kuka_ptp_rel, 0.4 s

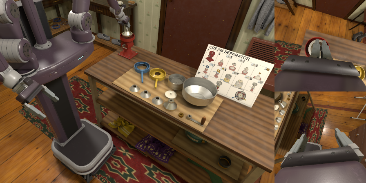R joints 58 -12 55 139 104 43 -4, 268 -252 310, 64 24 -73, 35 -94 0, 94. L joints 100 24 49 79 155 13 18, -7 703 269, -1 65 -76, 100 2 1, 11. Torso joints 825. Base. Camera 900 -514 933, -41 61 -68, 83 56 1

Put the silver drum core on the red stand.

L: PTP_REL {A1 -0.06, A2 0.51, A3 0.25, A4 -0.62, A5 0.39, A6 0.11, A7 -0.35}
L: GRIP(0.0)
